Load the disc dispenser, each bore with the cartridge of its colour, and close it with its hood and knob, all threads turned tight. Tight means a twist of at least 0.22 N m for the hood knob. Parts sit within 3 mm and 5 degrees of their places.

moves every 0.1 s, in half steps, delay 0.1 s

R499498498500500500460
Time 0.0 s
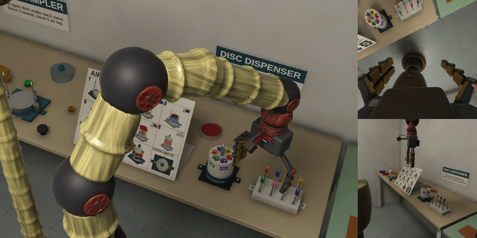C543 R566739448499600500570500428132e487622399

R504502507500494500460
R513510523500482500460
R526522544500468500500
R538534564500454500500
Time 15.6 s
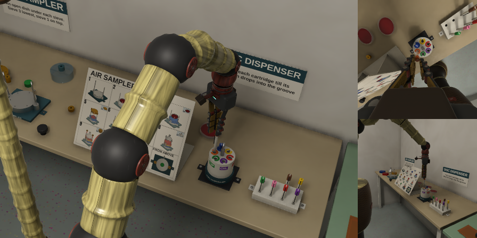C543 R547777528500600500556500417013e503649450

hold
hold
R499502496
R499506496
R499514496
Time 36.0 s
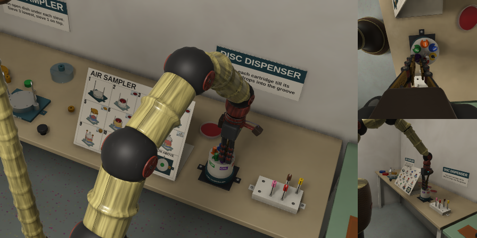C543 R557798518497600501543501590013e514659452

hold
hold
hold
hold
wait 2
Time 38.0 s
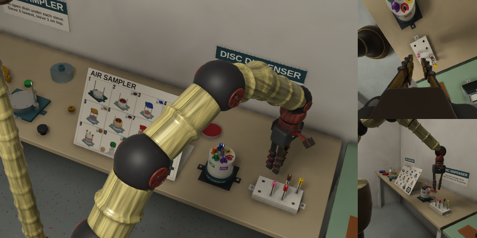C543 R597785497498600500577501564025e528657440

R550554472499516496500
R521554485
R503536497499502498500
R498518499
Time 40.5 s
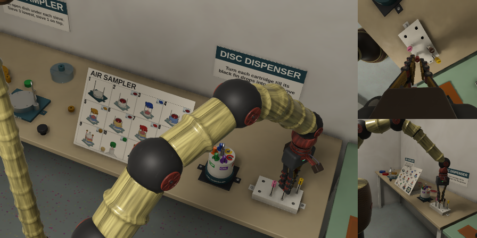C543 R606803492499600499583501556013e539670441

R499418496500472500500
R499398498500458500500
R496384501500450500500
R475386514498438501500
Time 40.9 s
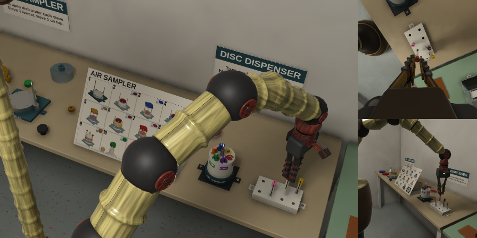C543 R606786492500600500571500570013e535661438

R449404532498428501500
R422442553498426501500
R403476567498428501500
R394496571500430500500
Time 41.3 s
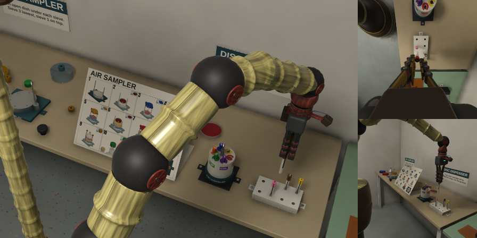C543 R597767499500600499530500595013e525651437

R396498571500432500500
R397496568501434502500
R402498565501436502500
R418510554501442502500
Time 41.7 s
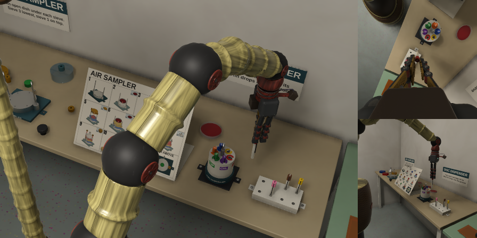C543 R576767514501600499480502598013e515649443

R441526539501452502500
R468538520502466501500
R489540505502480501500
R499530496502490501500
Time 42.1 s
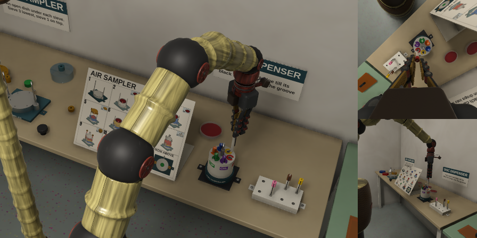C543 R562772524501600499447502585013e510651449

R500516494
R501504496
hold
R499496498
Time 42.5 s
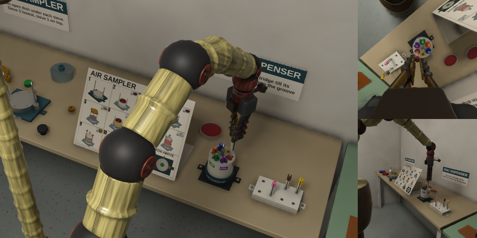C543 R562777524500600500443500582013e511652449

hold
hold
hold
R501496496
R503496495
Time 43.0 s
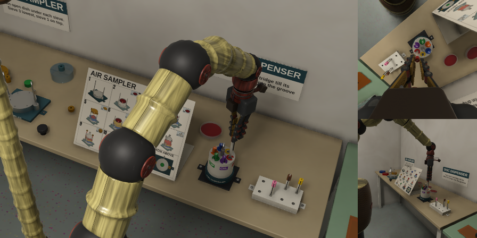C543 R562777524500600500444500583013e511653450

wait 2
R499496496
hold
R499498496
R497502497
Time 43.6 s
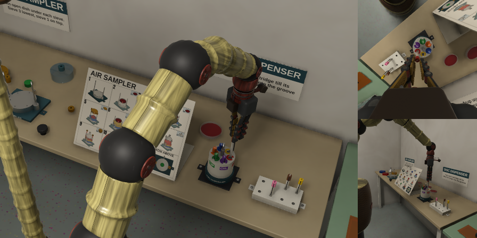C543 R563777523500600500444500583013e511652449

R497510497
R497516497
R499528496
R501544498
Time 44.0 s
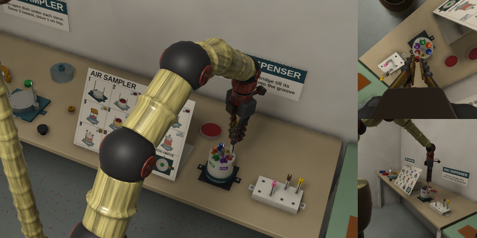C543 R562781523500600500444500583013e511653450

R501560498500500500500
R501568498
R501558498500500500500
R499540496
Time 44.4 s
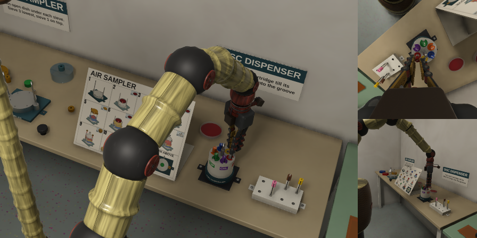C543 R562794524500600499444501583013e514660454

R499518496
hold
hold
R499498496500500500510
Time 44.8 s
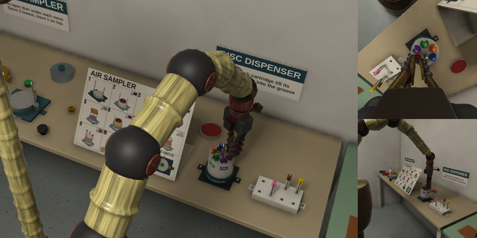C543 R562798524500600499444501583013e515662456

R499498498500500500506
hold
hold
hold
hold
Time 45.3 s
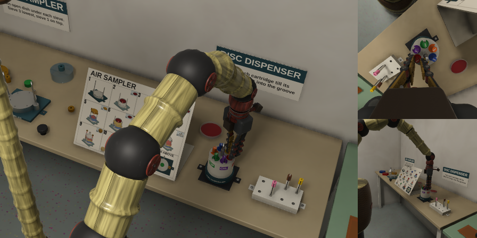C543 R562798524500600499444501583019e515663456

hold
hold
hold
R501470496
R501440496
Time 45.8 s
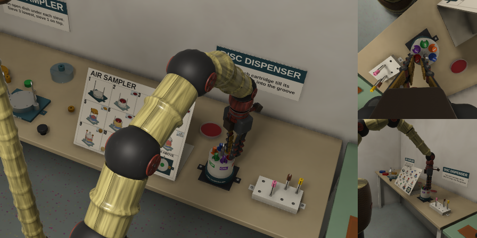C543 R562798524500600499444501583019e515663456

R503412497500504500500
R508410491500514500506
R529436485500546500500
R551474476501576502500
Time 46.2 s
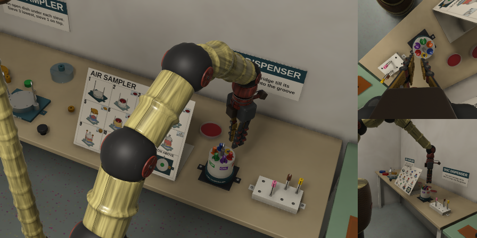C543 R565780522501600500456501590019e513654450

R567500472501598502500
R572506470501606502500
R570504469500608500500
R569504467500610500500
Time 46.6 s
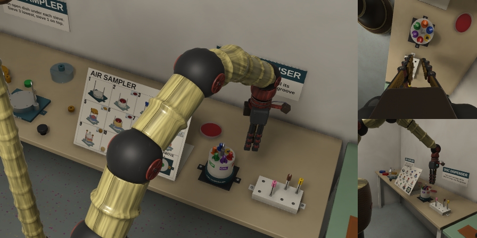C543 R577781517499600500519501598025e518657449

R569504465500610500500
R569504467502608499500
R570506469501608498500
R572504468499610498500
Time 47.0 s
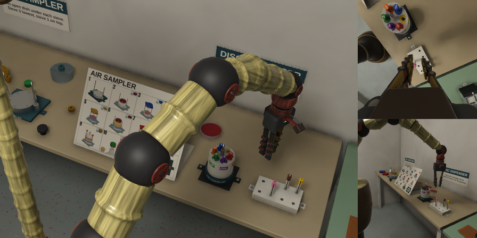C543 R594783510499600500588501547025e528661446

R571506466500610500500
R570504469502608499500
R569506467502608499500
R567508467500606500500
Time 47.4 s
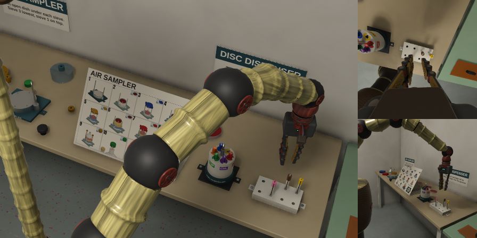C543 R607785505499600500598501480025e534665444

R557522473500590500500
R542540481500568500500
R524550489500540500500
R510548493501518498500
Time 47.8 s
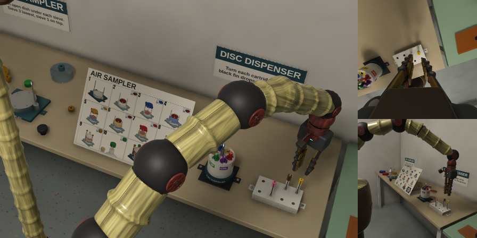C543 R618791500499600500570501428025e542673443

R499534496
R495518497
R498502499500500500500
hold
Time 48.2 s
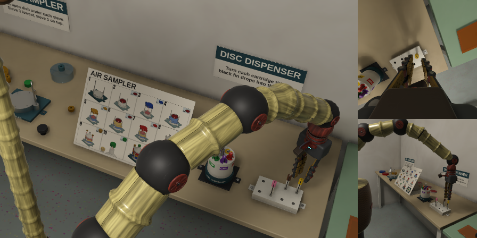C543 R619798499500600501567501426025e544677444

hold
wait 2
R498496499
R496496501
hold
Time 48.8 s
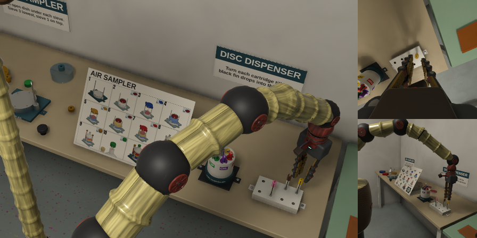C543 R619798499499600501567501425025e545677444

hold
hold
R498516499
R498534499500500500484
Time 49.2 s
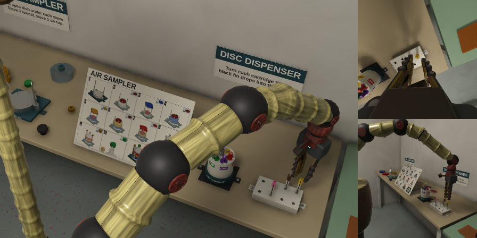C543 R619798500499600501567501425025e544677444

R498532499
R500514500
hold
hold
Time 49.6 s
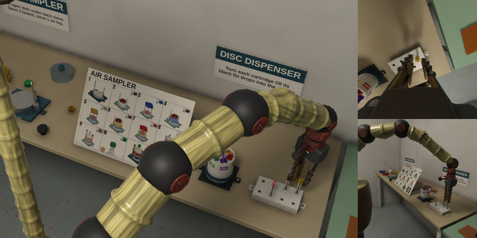C543 R619804500499600500567501425024e546681445

hold
hold
R499498498
hold
hold
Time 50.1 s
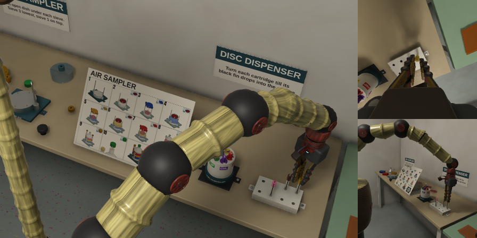C543 R619804500499600501567501425013e546681445

R499474498500500500490
R499450498500496500500
R499428498499478498500
R497424497500458500500
R497406497500438500500
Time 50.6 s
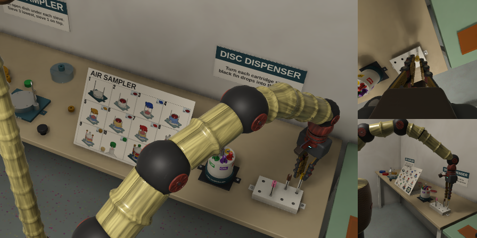C543 R619796500500600501571501430013e544676444

R496392499498422501500
R483386507498408501500
R463398517498398501500
R431434533500396500500
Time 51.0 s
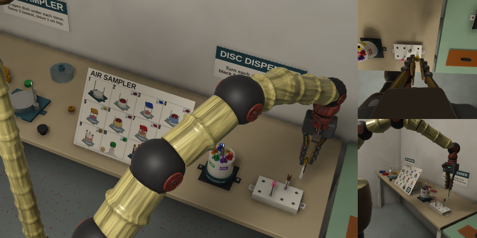C543 R617775500499600500597501477013e539666441

R402470548499396498500
R386492557498398499500
R384496560498398501500
R386496559499400502500
